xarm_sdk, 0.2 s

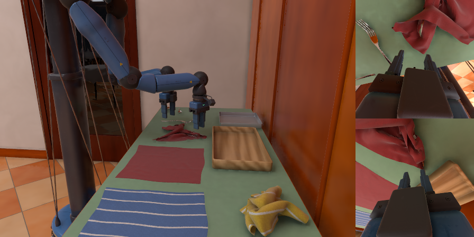R 529 10 70, 0 -1 -100, 61 79 -1, 30. L 355 146 82, 1 0 -100, -48 -88 -1, 56. Base. Camera 597 -1183 468, -14 95 -29, 99 14 -1
right.set_servo_cartesian([528.8, 10.2, 70.3, -179.5, 0.0, 142.6])
right.set_gripper_position(272)
left.set_servo_cartesian([354.9, 145.9, 82.3, -179.6, -0.2, -28.9])
left.set_gripper_position(507)
base.move(0.0, 0.0, 0.0)

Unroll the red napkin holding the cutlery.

right.set_servo_cartesian([542.0, 25.9, 64.0, -180.2, -0.2, 148.6])
left.set_servo_cartesian([351.1, 145.1, 82.0, -180.1, 0.1, -29.5])
base.move(-0.1, 0.0, 0.0)
